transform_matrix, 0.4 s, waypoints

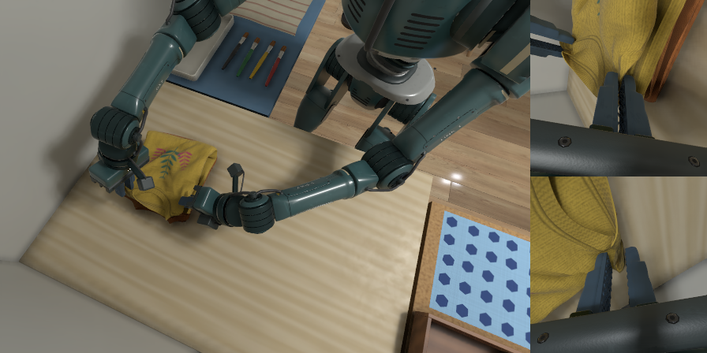R 693 -237 85, 37 -10 -92, 92 22 34, 16. L 618 -107 76, 35 -77 -54, -22 49 -84, 4. Base. Camera 631 146 684, -29 -25 -93, -68 74 1
right matrix: -0.166 0.915 0.367 0.693 0.971 0.216 -0.099 -0.237 -0.170 0.340 -0.925 0.085; gripper: 0.016
left matrix: -0.909 -0.223 0.353 0.618 -0.418 0.487 -0.767 -0.107 -0.001 -0.845 -0.535 0.076; gripper: 0.004
base: 0.000 0.000 0.000

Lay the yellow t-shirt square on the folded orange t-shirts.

right matrix: -0.167 0.920 0.355 0.694 0.971 0.215 -0.100 -0.236 -0.168 0.328 -0.930 0.085
left matrix: -0.912 -0.209 0.353 0.618 -0.410 0.494 -0.767 -0.107 -0.014 -0.844 -0.536 0.077; gripper: 0.005
